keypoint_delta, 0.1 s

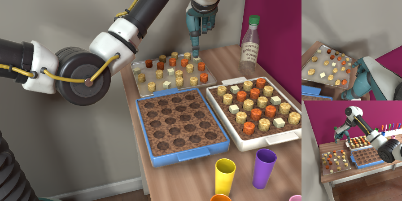R 89 349 682, 0 100 0, 4 0 100, 56, tips 15 -2 125, 16 94 126, 6 44 75, -10 40 66, -21 39 60. Base. Camera 487, -5 61 79, 100 8 0

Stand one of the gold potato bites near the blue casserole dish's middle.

R500524499501500514500500487t500511500i500488500m500500500r500500500l500500500 B500500500
